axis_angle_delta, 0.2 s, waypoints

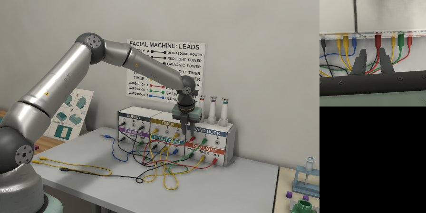R 680 -183 139, 37 5 -93, 15 -99 0, 25. Base. Camera -280 -630 509, 82 51 -25, 53 -84 4

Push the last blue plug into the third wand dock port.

position: -1.6 3.8 1.0; rotation: -0.12 0.45 0.89 8.5
base: 0.0 0.0 0.0
